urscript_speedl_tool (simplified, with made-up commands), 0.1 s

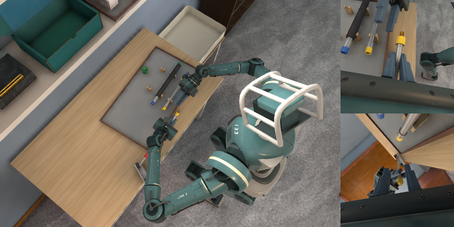R 95 1312 593, -62 38 -69, 55 84 -3, 31. L 76 1320 495, 43 55 72, 80 13 -58, 10. Base. Camera 1420, 4 93 37, 100 -5 0

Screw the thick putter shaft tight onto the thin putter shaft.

right: speedl(in_tool([0.091, 0.035, -0.101, -0.14, 0.46, 0.71]), a=5)
right: rq_move(183)
left: speedl(in_tool([0.000, 0.000, 0.000, 0.00, 0.00, 0.00]), a=5)
left: rq_move(255)
set_base([0.000, 0.000, 0.00])
